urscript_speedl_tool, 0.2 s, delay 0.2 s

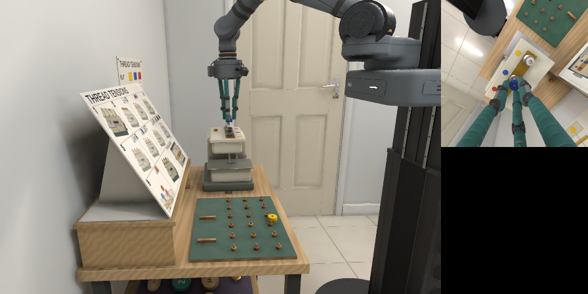R 27 170 1043, 1 100 -1, -21 0 -98, 24. Base. Camera 413, -1 26 96, 100 2 0

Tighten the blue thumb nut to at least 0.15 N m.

speedl(in_tool([0.000, 0.000, 0.000, 0.00, 0.00, 0.00]), a=5)
rq_move(184)
set_base([0.000, 0.000, 0.00])
